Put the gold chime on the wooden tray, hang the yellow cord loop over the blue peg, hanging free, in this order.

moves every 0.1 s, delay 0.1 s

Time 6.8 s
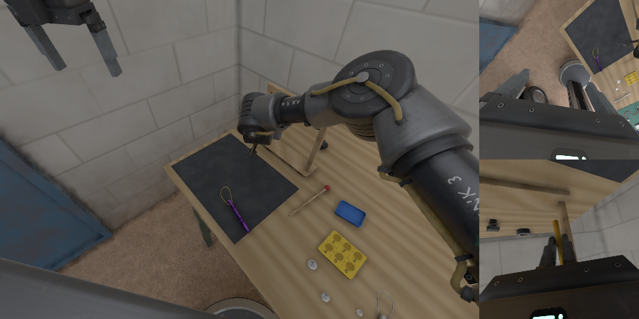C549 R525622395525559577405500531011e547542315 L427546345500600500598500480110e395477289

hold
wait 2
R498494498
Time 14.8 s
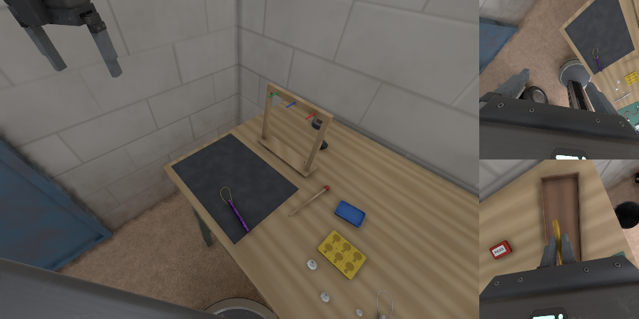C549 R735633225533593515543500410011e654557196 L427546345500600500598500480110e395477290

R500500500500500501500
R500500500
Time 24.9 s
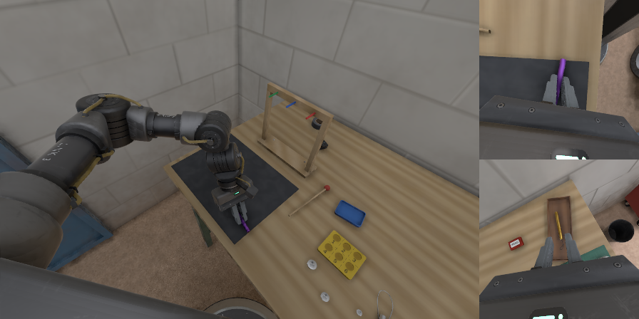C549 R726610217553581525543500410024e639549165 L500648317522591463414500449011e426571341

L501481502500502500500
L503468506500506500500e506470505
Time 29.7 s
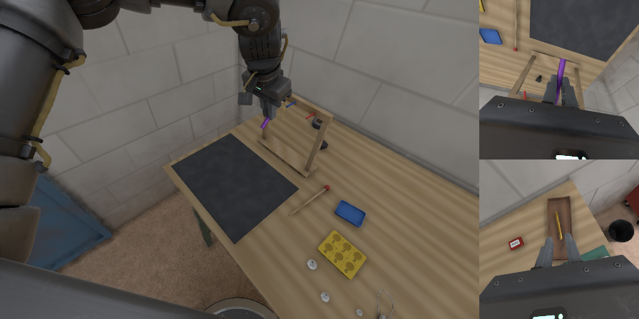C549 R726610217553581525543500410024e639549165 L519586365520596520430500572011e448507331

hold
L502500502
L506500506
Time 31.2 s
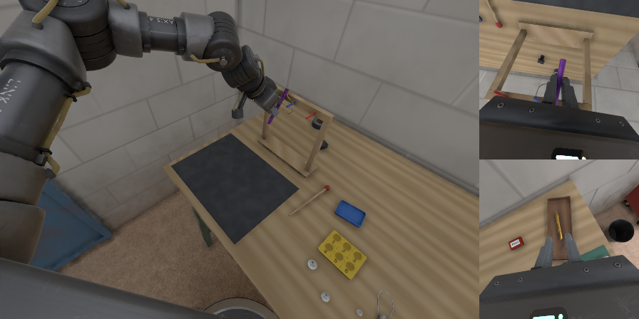C549 R726610217553581525543500410024e639549165 L527601386555577533449500586011e433529340

L506529505508509486500
L507529502507509486500
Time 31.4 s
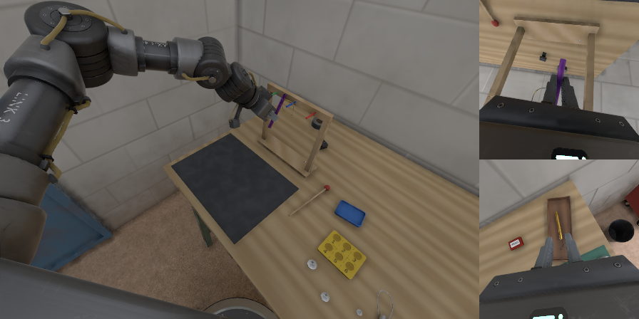C549 R726610217553581525543500410024e639549165 L528607387565569533455500589011e428538342

L510529500506509485500
L513527498506508485500
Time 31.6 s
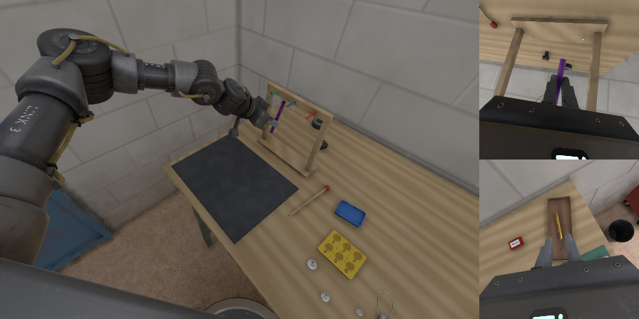C549 R726610217553581525543500410024e639549165 L530613387573560531461500592011e425548343

L516524493506510486500
L517521490505511487500
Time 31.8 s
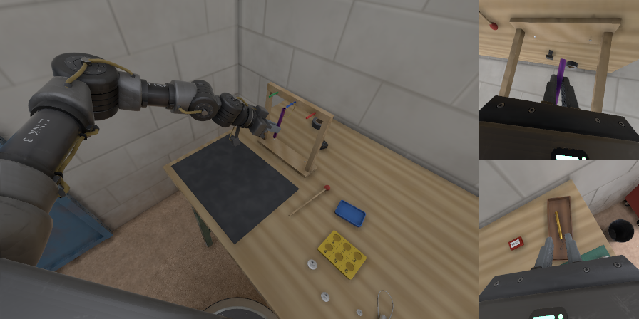C549 R726610217553581525543500410024e639549165 L534619386581551528467500594011e425557342

L515515489503510490500
L511508490501507494500
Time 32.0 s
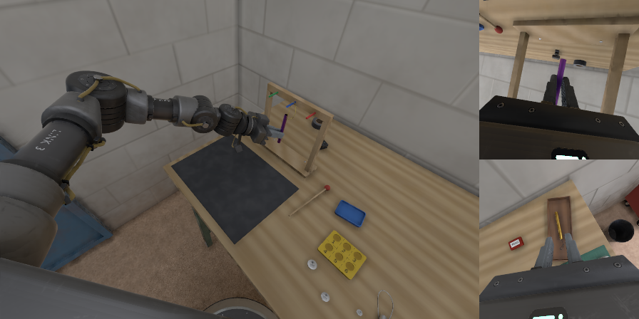C549 R726610217553581525543500410024e639549165 L537622384587544523474500597011e426564342

L506503493500504498500
L503501497
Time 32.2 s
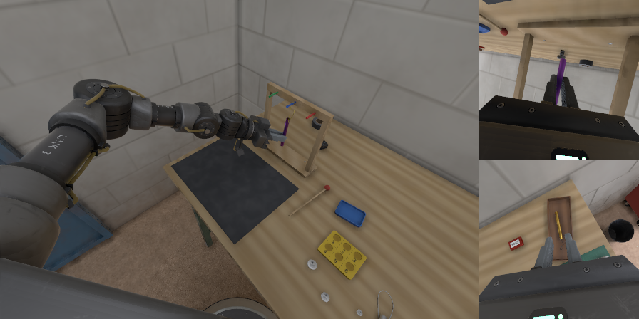C549 R726610217553581525543500410024e639549165 L538623382588543520477500597011e426565342

hold
hold
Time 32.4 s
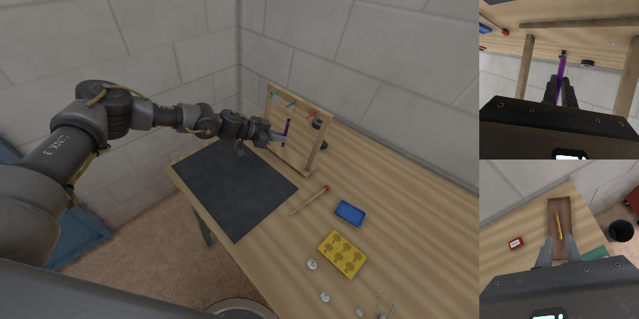C549 R726610217553581525543500410024e639549165 L539623382588543520478500597011e427565342

hold
hold
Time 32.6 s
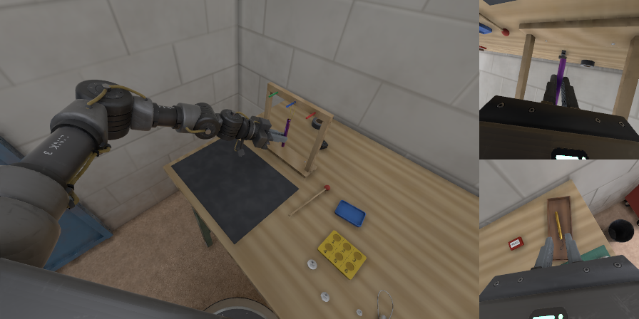C549 R726610217553581525543500410024e639549165 L539623382588543520478500597011e427565342

hold
hold
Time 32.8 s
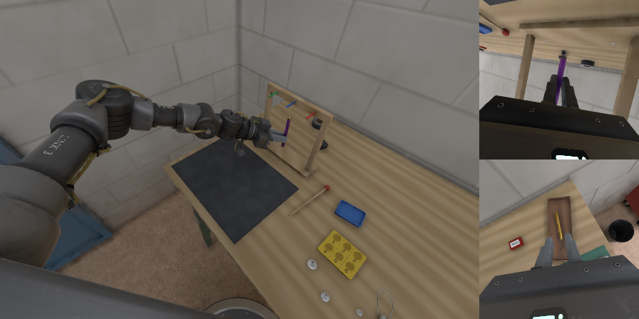C549 R726610217553581525543500410024e639549165 L539623382588543520478500597011e427565342

hold
hold
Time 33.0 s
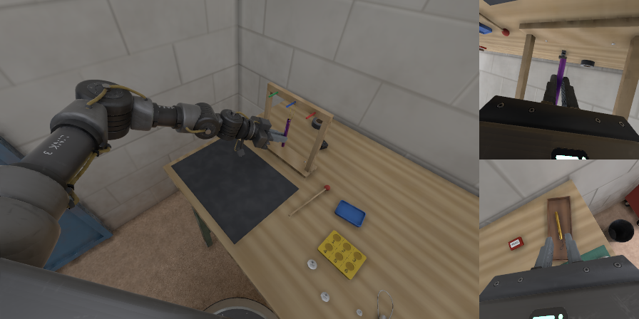C549 R726610217553581525543500410024e639549165 L539623382588543520478500597011e427565342

L500500500500500500525
hold
hold
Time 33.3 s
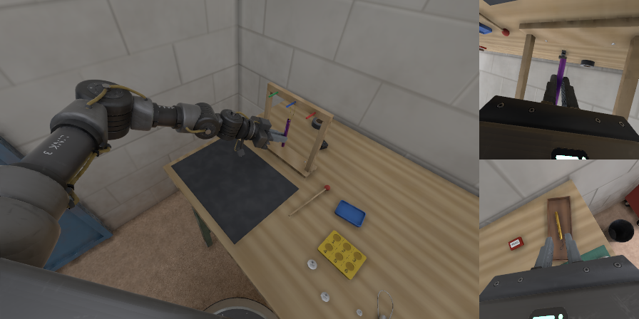C549 R726610217553581525543500410024e639549165 L539623382588543520478500597017e427565342

hold
L499499500
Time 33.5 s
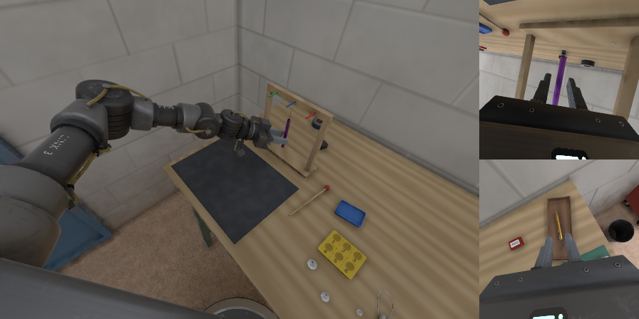C549 R726610217553581525543500410024e639549165 L539623382588543520478500597036e427565342

L494499498
L488500497e489495499
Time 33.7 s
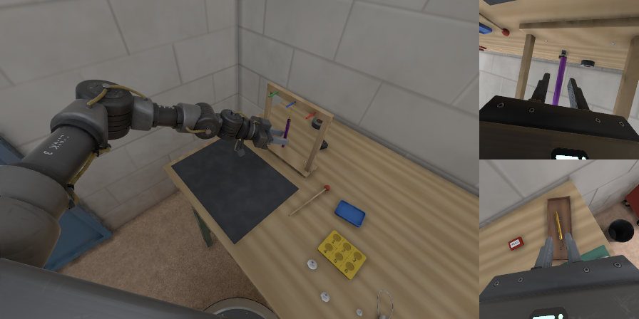C549 R726610217553581525543500410024e639549165 L538623382588543520478500597036e426565342

L478499492
L469496487
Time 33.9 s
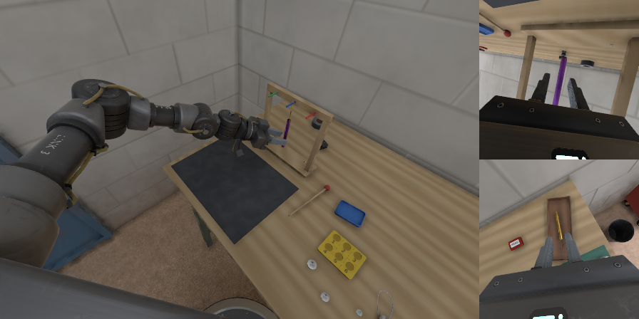C549 R726610217553581525543500410024e639549165 L535623381588543520478500597036e422564341

L465493481
L465492478
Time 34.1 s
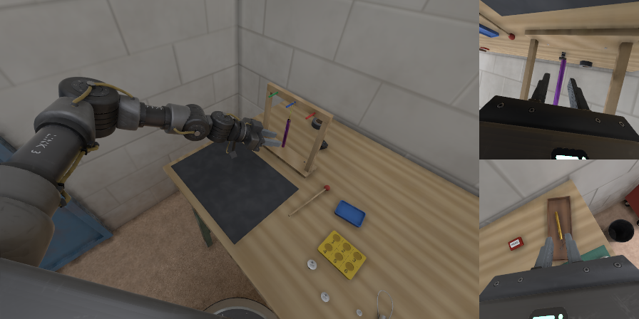C549 R726610217553581525543500410024e639549165 L528622378588543520477500597036e413562340

L472493481
L481495487
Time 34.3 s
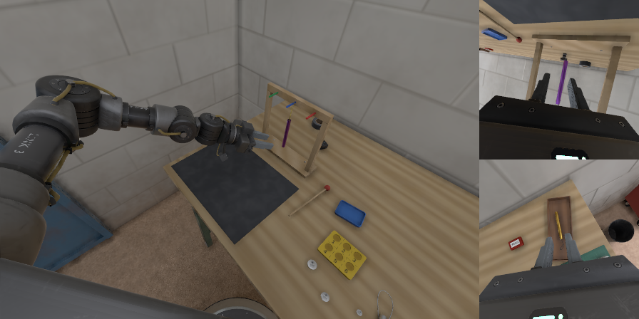C549 R726610217553581525543500410024e639549165 L521620373588543520477500597036e406561338

L491497493
L496499497
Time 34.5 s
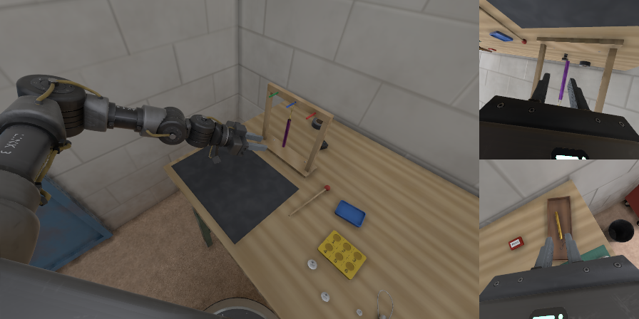C549 R726610217553581525543500410024e639549165 L518620371588543520477500597036e404560337

hold
L500500499
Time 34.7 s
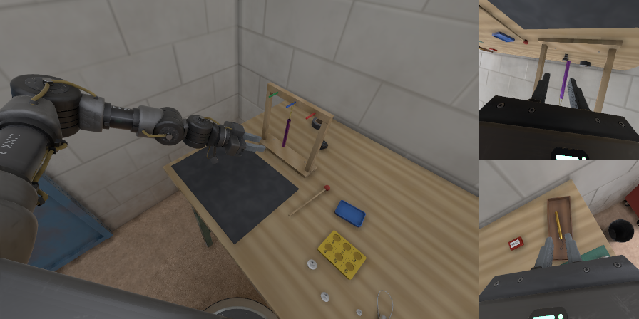C549 R726610217553581525543500410024e639549165 L517619371588543520477500597036e403560337

hold
hold
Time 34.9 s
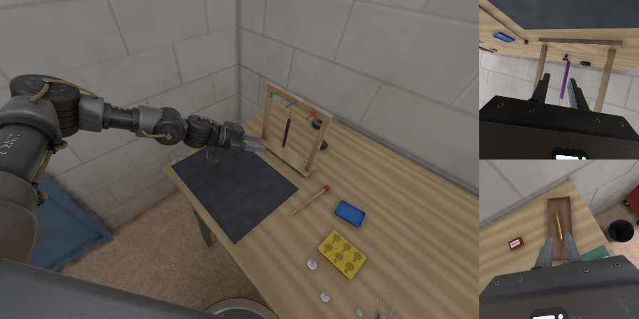C549 R726610217553581525543500410024e639549165 L517619370588543520478500597036e403560337

L500500500
hold
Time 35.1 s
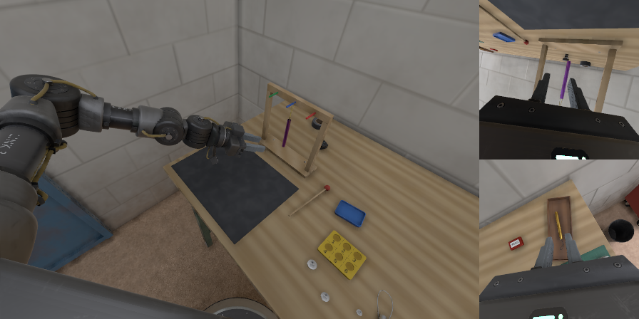C549 R726610217553581525543500410024e639549165 L517619370588543520478500597036e403560337

hold
hold
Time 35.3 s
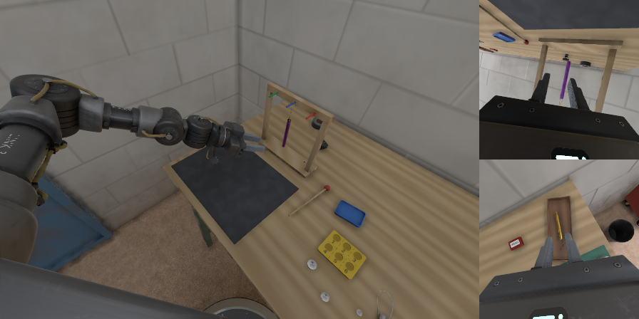C549 R726610217553581525543500410024e639549165 L517619370588543520478500597036e403560337

hold
hold
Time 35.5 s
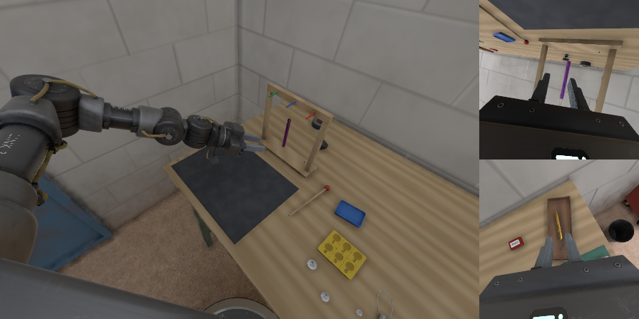C549 R726610217553581525543500410024e639549165 L517619370588543520478500597036e403560337

hold
hold
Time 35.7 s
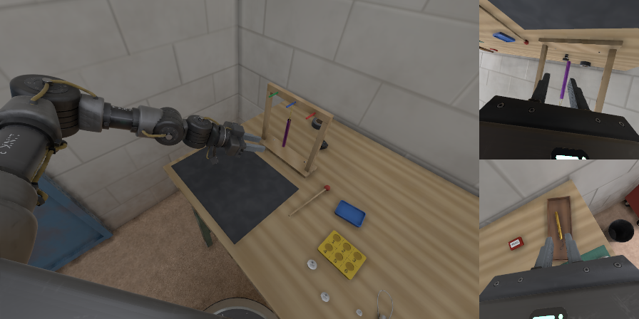C549 R726610217553581525543500410024e639549165 L517619370588543520478500597036e403560337

hold
hold
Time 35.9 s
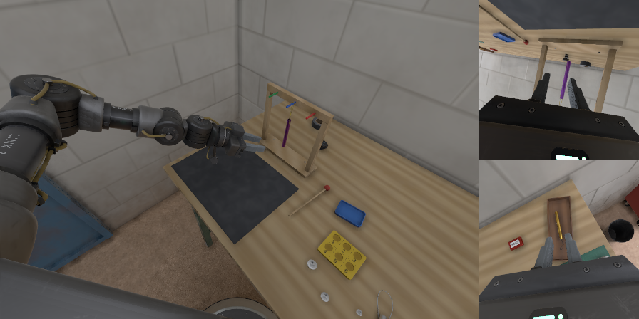C549 R726610217553581525543500410024e639549165 L517619370588543520478500597036e403560337

hold
hold
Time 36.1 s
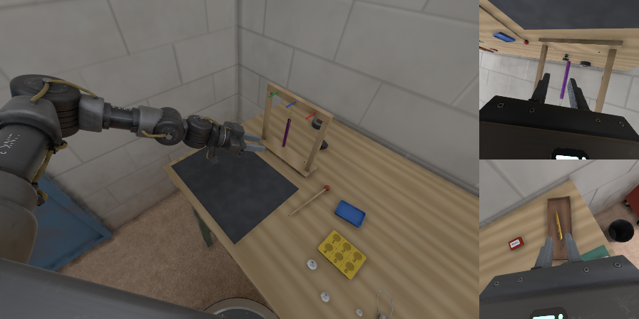C549 R726610217553581525543500410024e639549165 L517619370588543520478500597036e403560337

hold
hold
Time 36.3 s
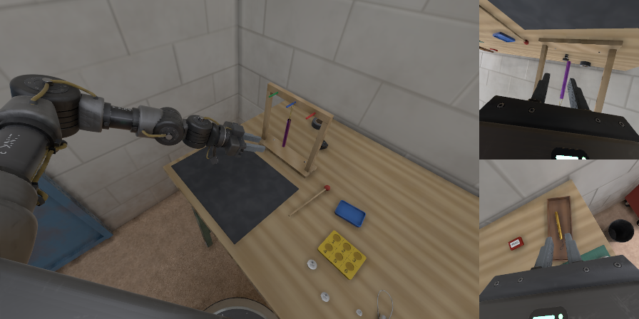C549 R726610217553581525543500410024e639549165 L517619370588543520478500597036e403560337

hold
hold
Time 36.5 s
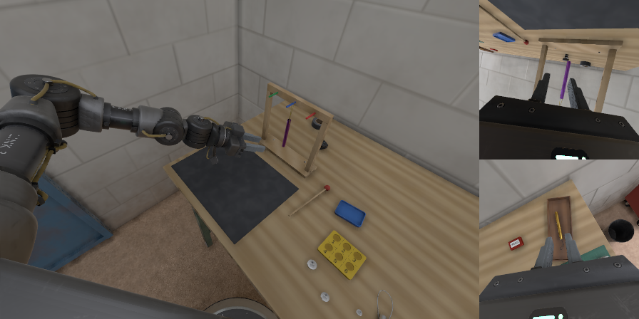C549 R726610217553581525543500410024e639549165 L517619370588543520478500597036e403560337

done
